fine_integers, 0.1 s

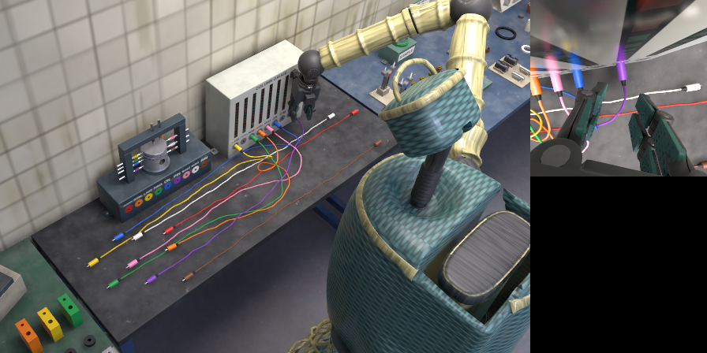R 679 -359 927, 12 -6 -99, -47 -88 0, 42. Base. Camera -266 881 2312, 44 -51 -74, -70 -71 7
67933,-35877,92701,30134,-7485,1966,4246,0,0,0

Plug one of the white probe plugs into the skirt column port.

67184,-39696,92355,28466,-12196,1383,4246,0,0,-1
